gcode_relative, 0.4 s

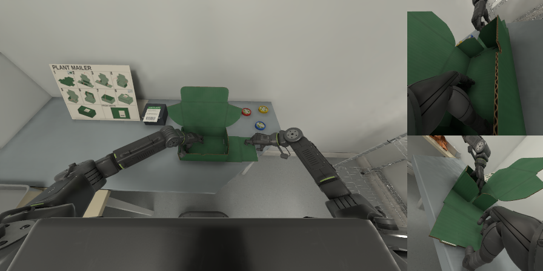R 468 -250 12, 8 22 -97, 33 91 24, 32, tips 13 9 91, 13 70 91, 5 36 62, -8 34 56, -18 33 50. L 472 48 13, 2 -1 -100, -58 81 -3, 81, tips 13 10 103, 18 -89 104, 3 -90 105, -11 -90 102, -23 -88 86. Base. Head 0 56. Camera 120 0 638, 56 0 -83, 0 -100 0

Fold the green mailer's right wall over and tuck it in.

T1 G91 G1 X0.5 Y10.1 Z-7.1 A1.3 B-0.5 C0.2 S31.5
T2 G91 G1 X0.2 Y0.4 Z-0.1
M100 (base) 0.0 0.1 0.0
